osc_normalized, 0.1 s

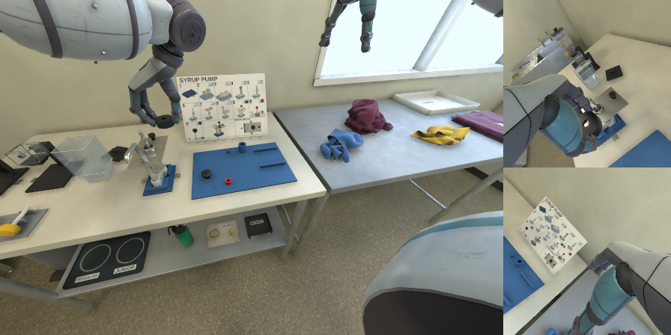R 601 -621 410, 0 0 -100, 100 0 0, 119, tips 21 -14 152, 30 130 154, 6 130 155. L 765 -79 241, -1 -1 -100, -47 -88 1, 43, tips 21 -27 153, 34 -90 154, 9 -91 154. Base. Camera 221 -45 478, 62 -40 -68, -54 -84 0

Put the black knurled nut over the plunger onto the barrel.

[0.000, 0.000, 0.000, 0.000, 0.000, 0.000, -1.00, 0.000, 0.000, 0.000, 0.000, 0.000, 0.000, 0.000, 0.000, 0.000, 0.079, 0.112, 0.008, 0.002, -0.012, 0.147, 0.52, 0.000, 0.000, 0.000, 0.000, 0.000, 0.000, 0.000, 0.000, 0.000, 0.000, 0.000, 0.000]
